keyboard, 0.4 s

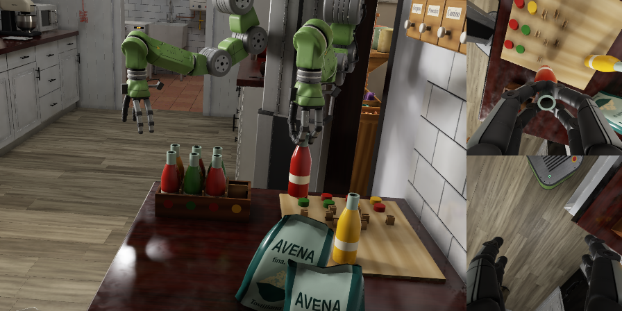R -293 440 1515, 0 100 0, 53 0 -85, 126, tips 18 -74 147, 18 74 147, -18 74 147, -18 -74 147. L 199 356 1163, 1 100 0, 31 0 -95, 0, tips 19 7 145, 18 -2 145, -18 -2 146, -18 7 146. Base. Camera 604, 2 33 94, 100 -6 0

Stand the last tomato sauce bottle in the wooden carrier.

L> a77 f1 w48 e10
